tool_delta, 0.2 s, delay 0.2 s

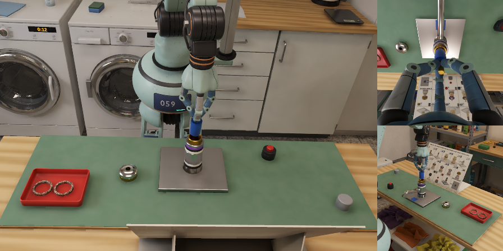R 50 541 744, -1 100 0, 88 1 -47, 5, tips 0 -8 145, 9 5 146, -12 5 146. Base. Camera 764, 3 62 79, 100 -5 0

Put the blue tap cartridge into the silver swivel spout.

R500498509496501500496t500512493i479493486m523492487 B500500500
